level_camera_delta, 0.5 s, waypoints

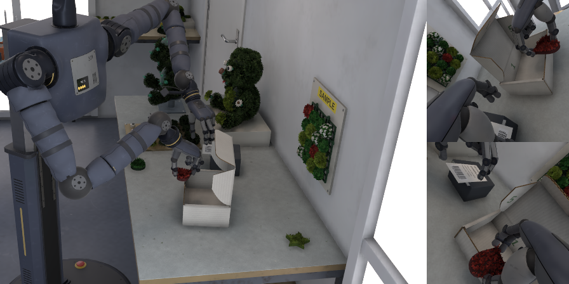R -25 922 1614, 0 100 0, 90 0 44, 46, tips 15 13 125, 24 75 126, 6 72 125, -10 42 56, -22 42 51. L 18 898 1817, 10 99 -14, -61 17 78, 73, tips 15 -3 125, 23 -91 125, 6 -91 125, -10 -40 66, -21 -39 60. Base. Camera 1038, 3 45 89, 100 -7 0

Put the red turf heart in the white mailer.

R520499522500486500486t501518498i498491499m500491498r500500501l500500500 L500500500500500500501t500500500i500500500m500500500r500500500l500500500 B500500500
